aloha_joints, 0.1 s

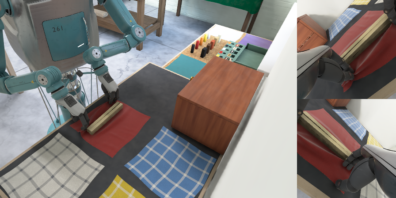R joints 8 21 -23 122 6 -79 24, 426 -173 17, 0 0 -100, 99 13 0, 40, tips 15 19 124, 21 74 125, 4 75 125. L joints 52 15 -86 108 9 -98 92, 408 8 16, 0 0 -100, -99 -13 0, 0, tips 16 -40 125, 22 -50 126, 4 -47 126. Torso joints 315. Base. Camera 1003 -429 687, -48 57 -67, 73 68 6
[0.909, 0.255, -1.493, 1.879, 0.158, -1.709, 1.612, 0.00, 0.016, -0.040, 0.125, 0.022, -0.050, 0.126, 0.004, -0.047, 0.126, 0.141, 0.372, -0.408, 2.127, 0.108, -1.376, 0.419, 0.42, 0.015, 0.019, 0.124, 0.021, 0.074, 0.125, 0.004, 0.075, 0.125, 0.315, 0.000, 0.000, 0.000]

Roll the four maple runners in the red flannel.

[0.909, 0.255, -1.494, 1.878, 0.158, -1.708, 1.612, 0.00, 0.021, -0.080, 0.103, 0.017, -0.022, 0.110, 0.005, -0.033, 0.117, 0.141, 0.371, -0.409, 2.121, 0.107, -1.370, 0.418, 0.42, 0.015, 0.019, 0.124, 0.022, 0.075, 0.126, 0.004, 0.075, 0.125, 0.315, 0.000, 0.000, 0.000]
